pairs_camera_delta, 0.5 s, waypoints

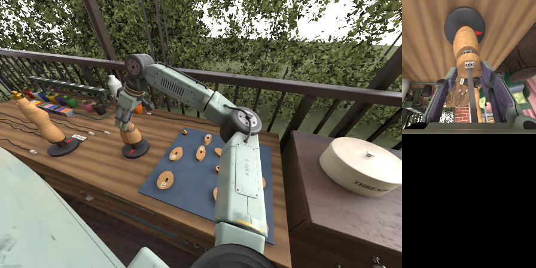R -314 -53 577, -51 65 56, -14 58 -80, 45. Base. Camera 506, 0 -75 -66

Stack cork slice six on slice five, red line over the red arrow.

position x=+1 y=+13 z=+11 rotation rx=+0.0 ry=+0.0 rz=-0.1 grip=-6 | base forward=+0 left=+0 turn_left=+0.0
